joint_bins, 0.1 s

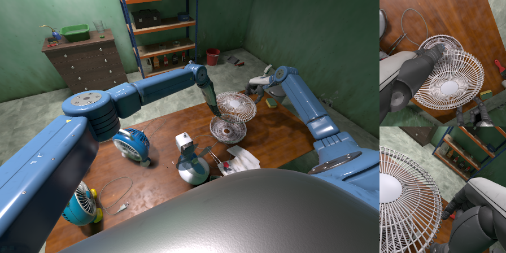R joints 12 53 7 74 62 -62 -23, 703 -758 286, 2 0 -100, 100 5 2, 34, tips 17 28 176, 20 106 178, 9 62 103, -14 57 92, -30 56 83. L joints 78 -17 -95 52 -82 44 -25, 707 -525 421, 3 -97 -23, 1 -23 97, 42, tips 79 -148 106, 38 -204 138, 6 -218 145, -25 -206 138, -56 -174 121. Torso joints 629. Camera 130 -40 978, 58 -26 -77, -42 -91 0

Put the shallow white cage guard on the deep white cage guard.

128 128 128 128 128 128 128 61 128 128 128 128 128 128 128 128 128 128 128 128 128 128 128 128 128 128 128 128 128 128 50 128 128 128 128 128 128 128 128 128 128 128 128 128 128 128 120
